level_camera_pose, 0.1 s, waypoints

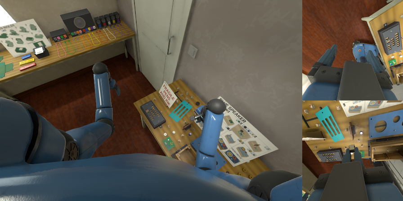R 291 709 281, -4 99 11, 52 12 -85, 13. L -278 700 480, 0 100 0, 98 0 -17, 94. Base. Camera 1732, 0 86 51, 100 0 0
R573677320496599511552512415013 L431675370500600500598500483094 B500500500

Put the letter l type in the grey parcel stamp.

R563676328498599511576509436011
